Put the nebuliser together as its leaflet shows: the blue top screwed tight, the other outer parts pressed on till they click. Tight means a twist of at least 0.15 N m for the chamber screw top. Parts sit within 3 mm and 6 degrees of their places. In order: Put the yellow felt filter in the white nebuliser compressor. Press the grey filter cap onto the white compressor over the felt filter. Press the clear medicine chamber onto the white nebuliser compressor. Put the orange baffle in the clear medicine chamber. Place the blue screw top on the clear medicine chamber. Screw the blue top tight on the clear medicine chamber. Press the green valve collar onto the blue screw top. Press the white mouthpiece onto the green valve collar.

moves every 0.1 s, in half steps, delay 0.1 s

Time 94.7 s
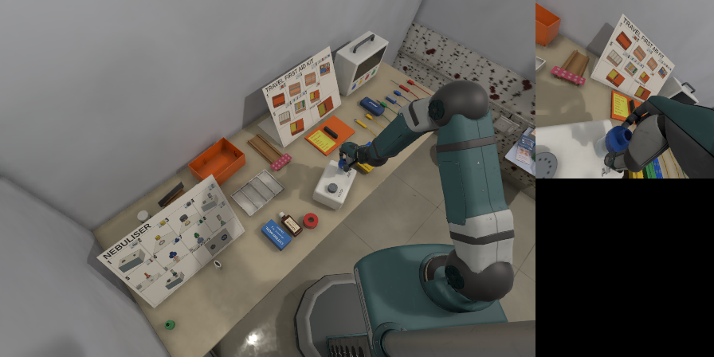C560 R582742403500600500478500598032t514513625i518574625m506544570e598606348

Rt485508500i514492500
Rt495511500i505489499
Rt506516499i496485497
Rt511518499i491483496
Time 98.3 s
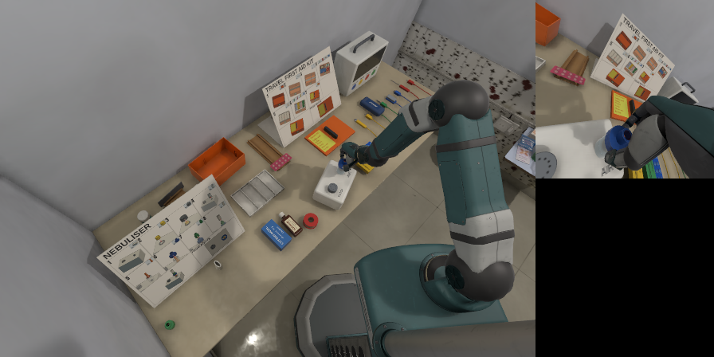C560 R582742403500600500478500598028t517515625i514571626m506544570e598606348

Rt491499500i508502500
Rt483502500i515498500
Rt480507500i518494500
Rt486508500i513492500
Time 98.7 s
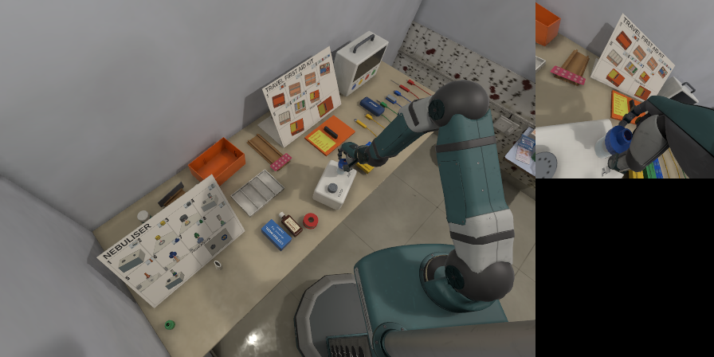C560 R582742403500600500478500598030t506514625i525573626m506544570e598606348

Rt497512500i503489499
Rt507517499i494484496
Rt512518498i491482495
Rt514512500i492486496
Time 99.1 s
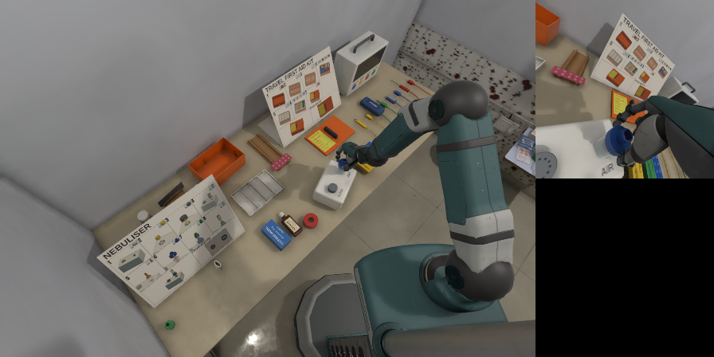C560 R582742403500600500479500598016t498524625i533564625m506544570e598606348

Rt514512499
Rt515512499i491487495
Rt515513498i491487495
Rt515514497i490486495
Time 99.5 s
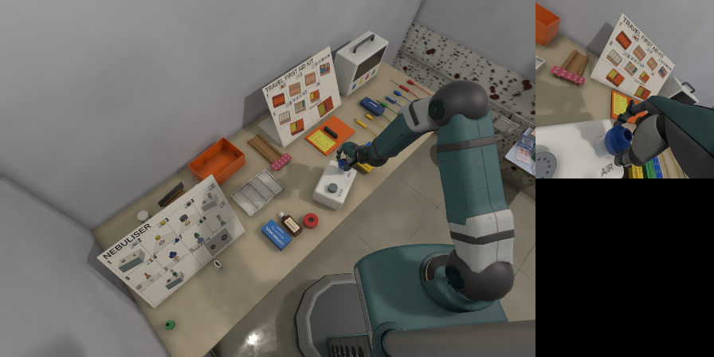C560 R582742403500600500479500598019t503521625i530565626m506544570e598606348

Rt515516496i490486494
Rt515517496i492485495
Rt513519496i494484495
Rt510519496
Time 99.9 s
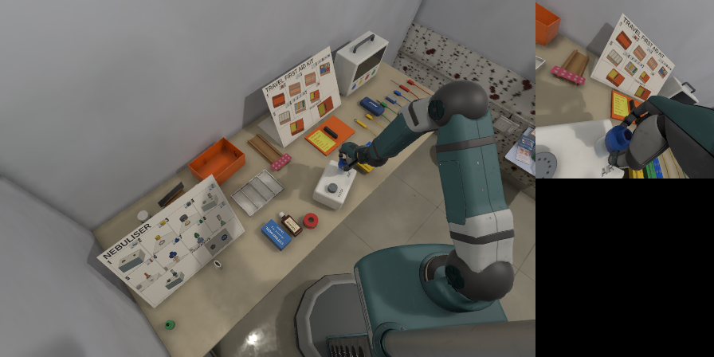C560 R582742403500600500478500598025t513517625i518569625m506544570e598606348

Rt504500500i497502500
Rt502497499i498505500
Rt501496500i500505500
R500500500t495498500i505503500
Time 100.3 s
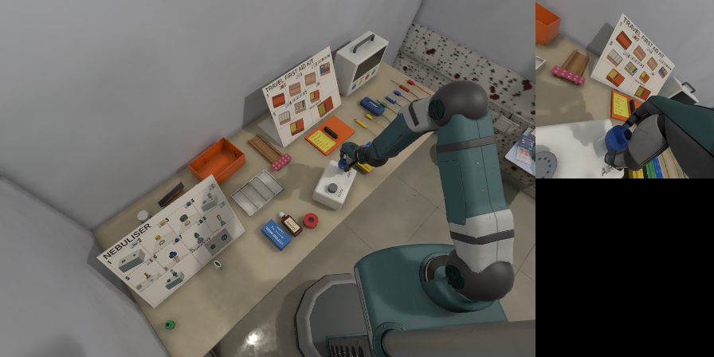C560 R582742403500600500478500598029t517515625i514572625m506544570e598606348

Rt486501500i513499500
Rt480505500i518495500
Rt482507500i516493500
Rt493510500i507490499
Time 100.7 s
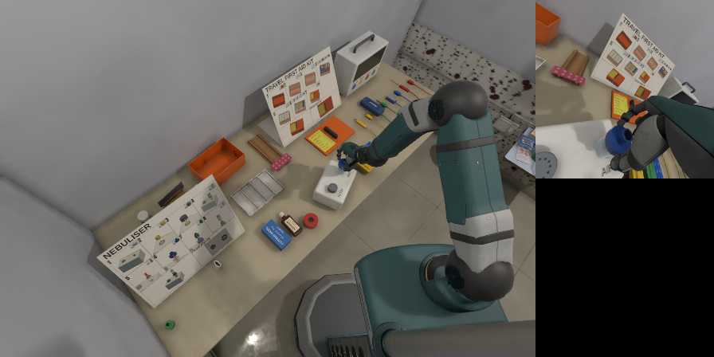C560 R582742403500600500478500598028t502515625i529572626m506544570e598606348

Rt504515500i497486498
Rt511519499i491482496
Rt514513499
Rt514512499
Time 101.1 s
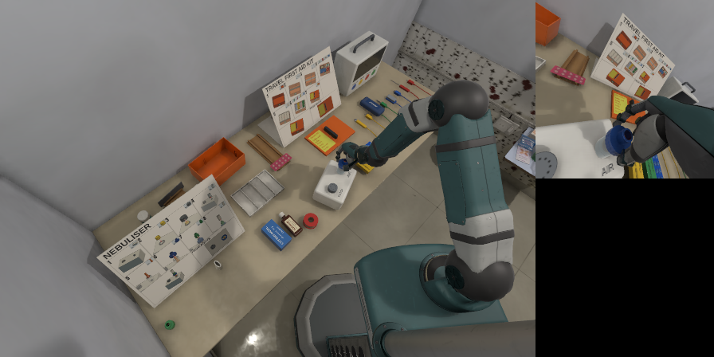C560 R582742403500600500478500598015t498524625i533564625m506544570e598606348

Rt514512499i491487495
Rt514513498
Rt515514497i490487494
Rt515515496i491486494
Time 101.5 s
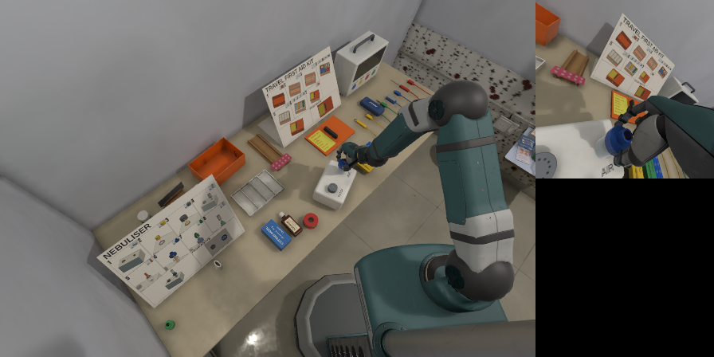C560 R582742403500600500478500598020t504520625i528566626m506544570e598606348

Rt515516496i491485495
Rt513518496i493484495
Rt511519496
Rt505500500i497501500
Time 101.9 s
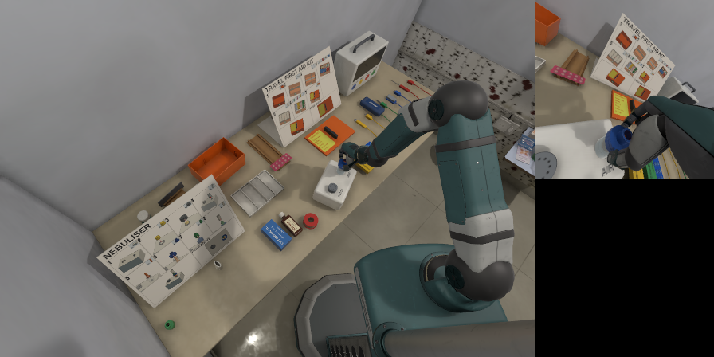C560 R582743403500600500478500598025t515517625i516569625m506544570e598607348

Rt502497499i498504500
Rt501496499i499505500
Rt497497500i502504500
Rt489499500i510501500
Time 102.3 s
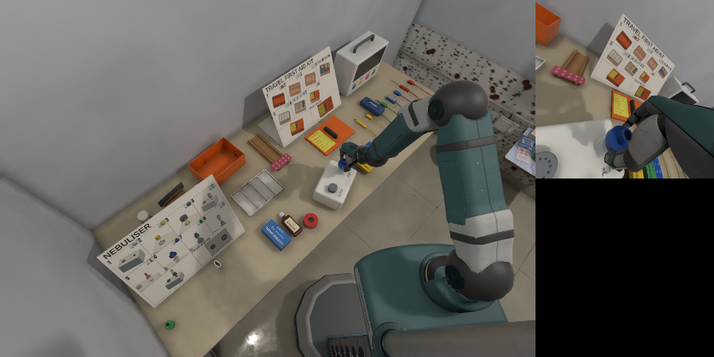C560 R582742403500600500478500598030t518514624i514573625m506544570e598606348

Rt482503500i517497500
Rt481507500i518493500
Rt488509500i511492499
Rt500513500i501488498
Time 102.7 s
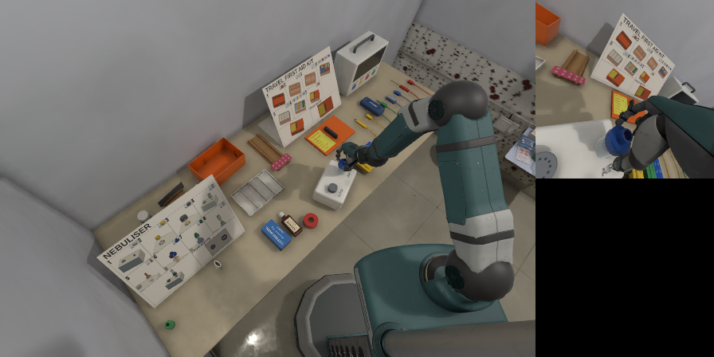C560 R582742403500600500478500598026t499517625i532570625m506544570e598606348

Rt509517499i493484496
Rt511518499i491483496
Rt514512499i492486496
Rt514512499i492486496
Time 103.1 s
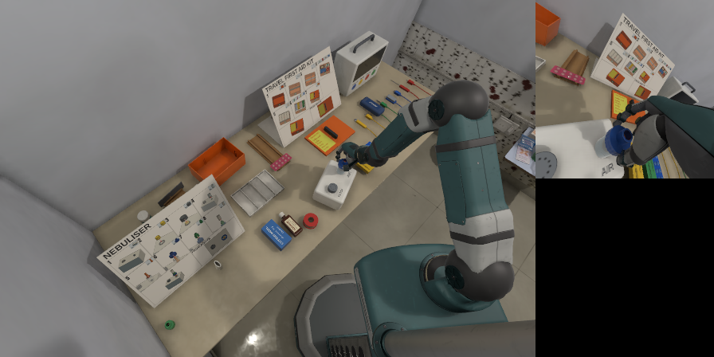C560 R582742403500600500479500598016t499523625i533564625m506544570e598606348

Rt515512498i491487495
Rt515514498i490487495
Rt515515497i490486495
Rt515516497i491485495
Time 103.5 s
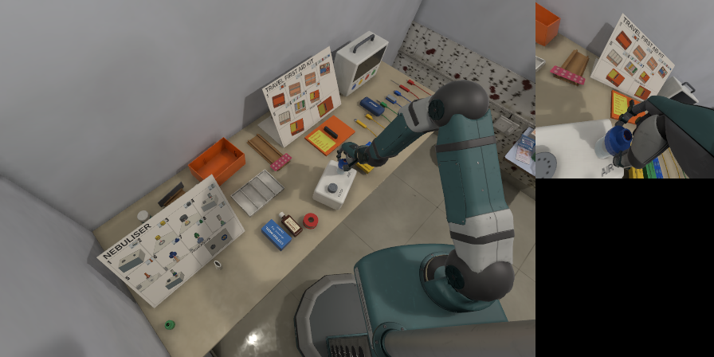C560 R582742403500600500478500598022t505519625i527567625m506544570e598606348

Rt515518496i493484495
Rt513519496i494484495
Rt511520496
Rt504499499i497502500
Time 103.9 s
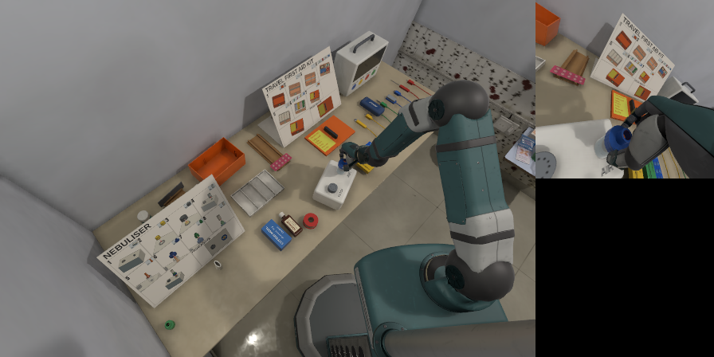C560 R582742403500600500478500598025t515517625i515569625m506544570e598607348

Rt502496499i499505500
Rt500496499i501505500
R500500500t493498500i507502500
Rt485502500i515498500
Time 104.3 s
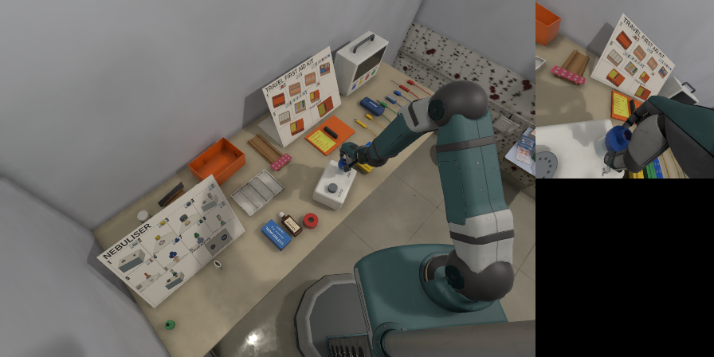C560 R582742403500600500478500598031t517513624i515574625m506544570e598606348

Rt480506500i518494500
Rt485508500i514492500
Rt495511500i505490499
Rt506515500i496486497
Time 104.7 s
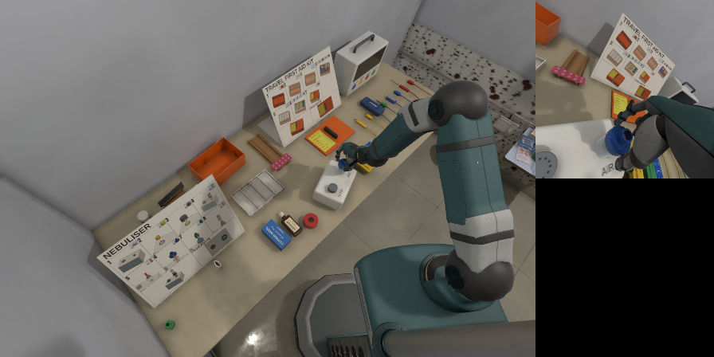C560 R582742403500600500478500598023t497519624i534568625m506544570e598607348

R500500500t511518499i491483495
Rt513512500
Rt513512499i491487496
Rt514512499
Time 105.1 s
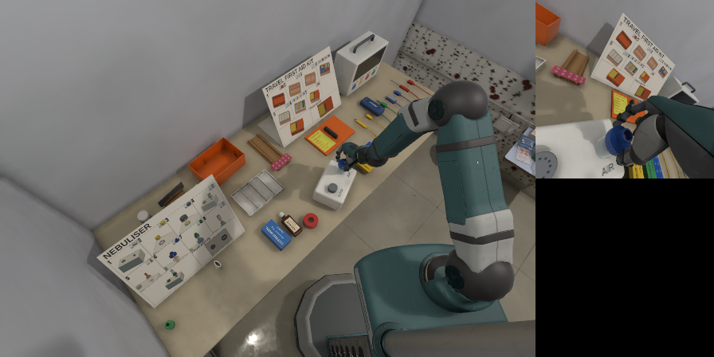C560 R582742403500600500478500598017t501523625i532564625m506544570e598607348

Rt514513498i490487495
Rt515514497i491486495
Rt515515497i491486495
Rt514517496i493485495
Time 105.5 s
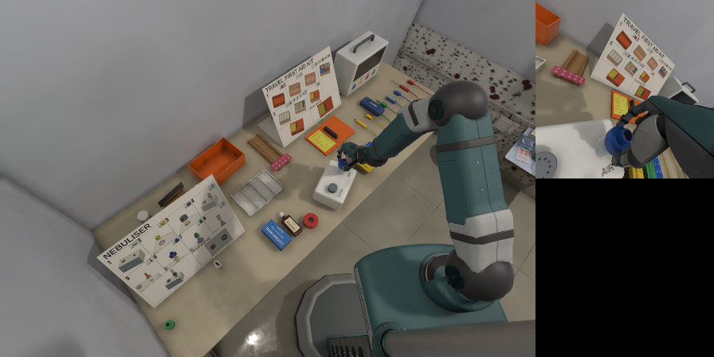C560 R582743403500600500478500598022t507519625i525567626m506544570e598607348

Rt513518496i494484495
hold
Rt504500500i496501500
Rt503497500i498504500
